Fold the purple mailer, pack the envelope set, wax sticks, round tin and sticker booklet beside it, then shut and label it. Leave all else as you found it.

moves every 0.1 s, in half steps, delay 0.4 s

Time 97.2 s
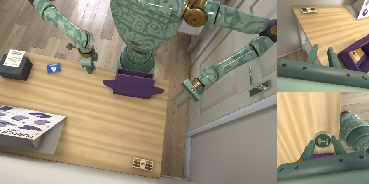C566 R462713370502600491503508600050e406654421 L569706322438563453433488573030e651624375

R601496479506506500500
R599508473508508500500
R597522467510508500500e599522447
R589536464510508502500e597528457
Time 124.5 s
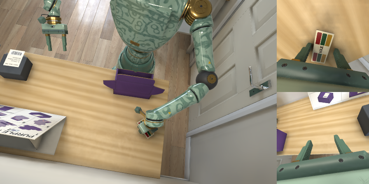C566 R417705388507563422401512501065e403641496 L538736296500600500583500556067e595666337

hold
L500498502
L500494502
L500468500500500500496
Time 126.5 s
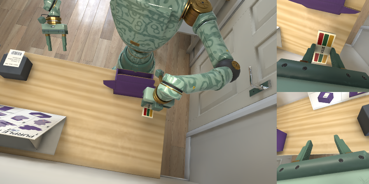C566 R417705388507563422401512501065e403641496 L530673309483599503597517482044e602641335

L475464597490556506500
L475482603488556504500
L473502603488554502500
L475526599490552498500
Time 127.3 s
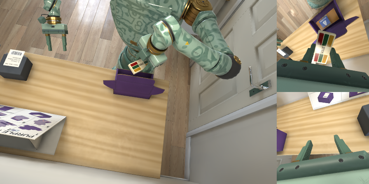C566 R417705388507563422401512501065e403641496 L519656347478597504551515416044e597632334

L495598528494534492500e468580503
L498602514494528490500e476586507
L500604502494524488500
L504604490496520488500
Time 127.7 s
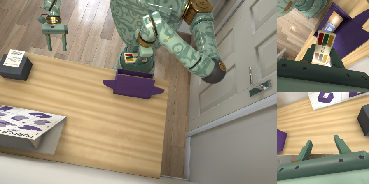C566 R417705388507563422401512501065e403641496 L515669361483599503523507403044e587640333

L505602480496518490500
L505602476496514490500
L505598474496510492500e511580534
L503590478498506496500e513578538
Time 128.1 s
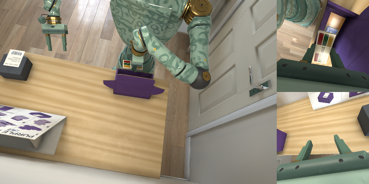C566 R417705388507563422401512501065e403642496 L515694365493600502499502400044e582657334

L502580484e513570538
L500558492e509548530
L500534496e505526520
L500514498e502512508
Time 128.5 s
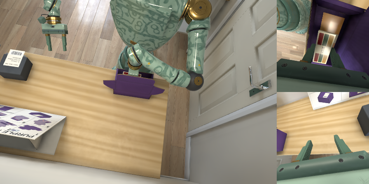C566 R417705388507563422401512501065e403641496 L516716360500600501489501401044e583675340

L500502500500500500500e500504502
hold
hold
L500500502500500500511
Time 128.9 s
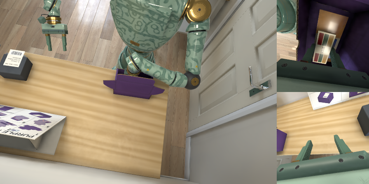C566 R417705388507563422401512501065e403641496 L516728358500600500489500401044e586686346

hold
hold
hold
L502492500
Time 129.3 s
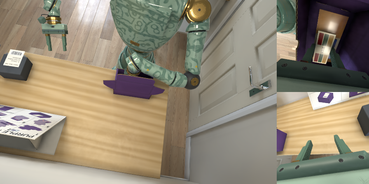C566 R417705388507563422401512501065e403641496 L516728358500600500489500401046e586686346

L502456506
L502418514500496500500
L508396518496480500500
L519388521494462500500
L527386519494448500500
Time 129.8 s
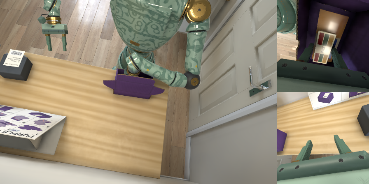C566 R417705388507563422401512501065e403641496 L516727358500600500489500401055e585686346

L532388513494436502500
L536394503494430506500e526380485
L538402495496430508500e540396497
L538412485498430508500
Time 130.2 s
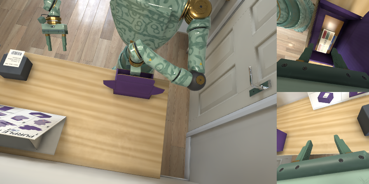C566 R417705388507563422401512501065e403641496 L518707361500600497503497400055e583667336

L537422477500430510500
L539432469502432514500
L541440463504432516500
L543452457508434516500
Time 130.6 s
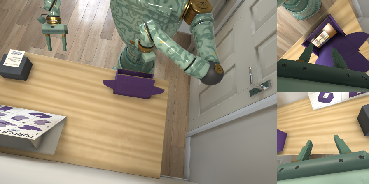C566 R417705388507563422401512501065e403641496 L525684362498600492550494414055e589641333

L543462451512436518500
L545474447514436518500
L544484445518436517500
L546496443523438519500
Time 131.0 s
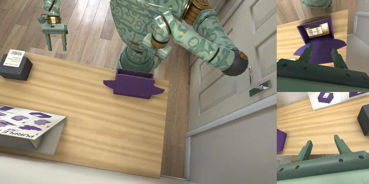C566 R417705388507563422401512501065e403641496 L533669356492599491587502451055e604628337

L546506441525440519500
L548516443529442519500
L548526443533442519500
L548536445535446519500
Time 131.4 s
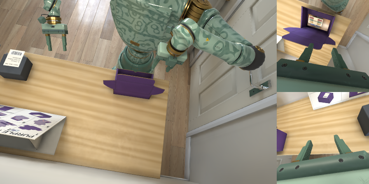C566 R417705388507563422401512501065e403641496 L543663345482598496598518498055e622629344

L551546447539448519500
L551556451542450517500
L551564455546454517500
L551572459550458517500
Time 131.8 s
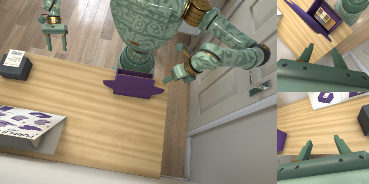C566 R417705388507563422401512501065e403641496 L553666332467594506585527546055e636636353

L549574465548462515500
L531548481528476509500
L510516496
L500500502
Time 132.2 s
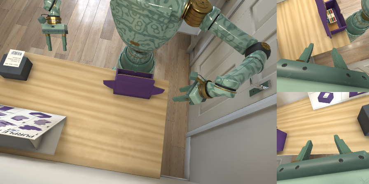C566 R417705388507563422401512501065e403641496 L564678321450584520557515581055e643642360

hold
L500498500500500500500
hold
B497499503
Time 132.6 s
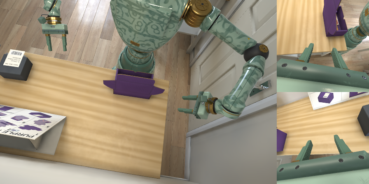C566 R417705388507563422401512501065e403641496 L571689316439574528541499591055e644645362

B487495513
B474490526
B462485537
B453482545
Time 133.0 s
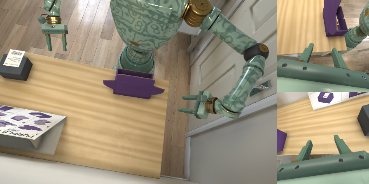C566 R417705388507563422401512501065e403641496 L571689316439574528541499591055e644644362

B450480549
B451481549
B457483543
B466487534
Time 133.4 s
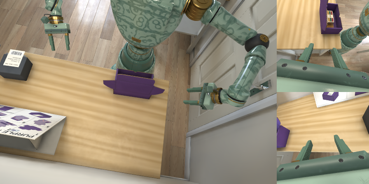C566 R422705390512563423401512494065e400641497 L581689330437574524534499594055e650644380

B478492522
hold
hold
B500500500
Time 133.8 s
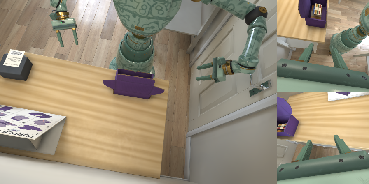C566 R432704398523563425403512480065e395641500 L598688361435574514520499598055e659644420

hold
R502496504500502498500
R504496498502504492500
R508494492502504488500
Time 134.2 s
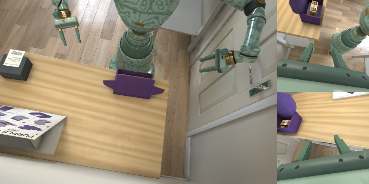C566 R435705400526563427404512476065e394641501 L601689369434574512516499599055e661644431

R510492490502506484500
R512488490503508478500
R514484488503510474500
R518480484505512470500
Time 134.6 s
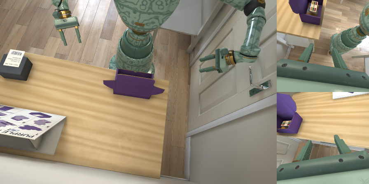C566 R435704400527562427404515477065e394642500 L601688369434574512516499599055e661644431

R519478479505514464500
R519472477505516460500
R519466473507518456500
R521462469509518452500
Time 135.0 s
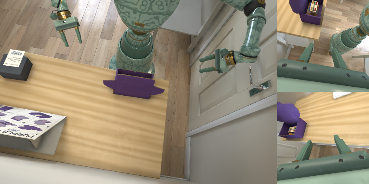C566 R438702397532560426406530483065e393642499 L601689369434574512516499599055e661644431

R521458467509520446500
R519452463508522442500
R517448462510524438500
R515442460512524436500
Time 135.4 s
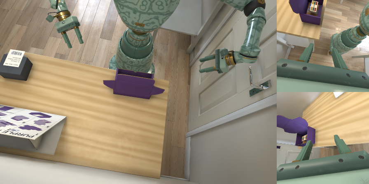C566 R442696392540553425418557496065e393643495 L601689369434574512516499599055e661644431

R511438456512524432500
R505434454512524428500
R499432452514526424500
R495432450516526420500
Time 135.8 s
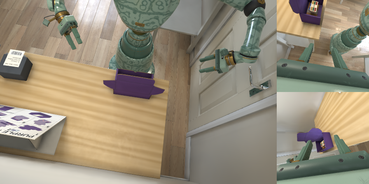C566 R446686384548539421451586513065e392644490 L601689369434574512516499599055e661644431

R489432450518526417500
R483436450518526415500e501510472
R479440453520524413500e501514474
R473448455522524411500e503514472
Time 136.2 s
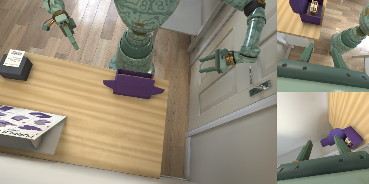C566 R447672374549522416506596528065e392645485 L601689369434574512516499599055e661644431

R471452455524522409500e503514472
R471460457525522407500
R473468459527520407500
R475476463527518407500e505510470
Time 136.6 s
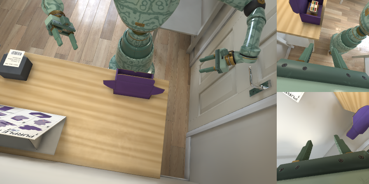C566 R444658363541506409566567534065e392647478 L602689369434574512516499599055e661644431

R479486467529516407500e507516470
R485494470531514407500e507510470
R493498476534512409500e507510472
R501504480536510411500e507512474
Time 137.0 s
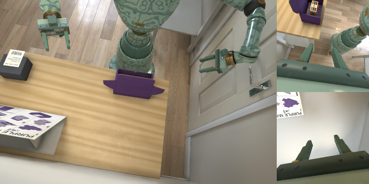C566 R437649353528500404596501528065e393649472 L601689369434574512516499599055e661644431

R508514482538510413500e509512472
R508528484544512421500e509512472
R508546490550514429500e511512470
R508564496556514436500e513514468
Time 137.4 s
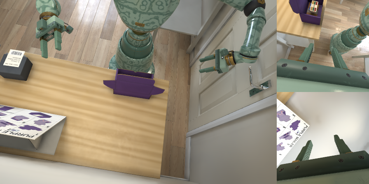C566 R434648346520507402574434510065e395652466 L601689369434574512516499599055e661645431

R512576506561514446500e515516466
R521580519563510454500e515516468
R531578531565506460500e515514470
R539566539561502464500e517514470
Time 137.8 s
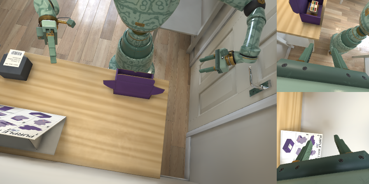C566 R435654343521527406523405478065e397655459 L602689369434574512516499599055e661644431

R543554545557498468500e517514472
R543540547553494471500e515512474
R543530549547492475500e515512476
R541520547541488477500e515512478
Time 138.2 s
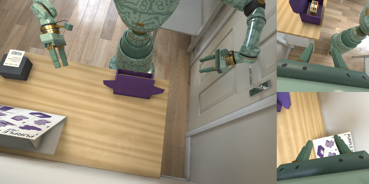C566 R439671346529559425487424436065e400658453 L601689369434574512516499599055e661645431

R537512545537488481500e513510482
R533506543532486483500e513508482
R529502537528486485500e512508484
R523500533524488487500e512508486
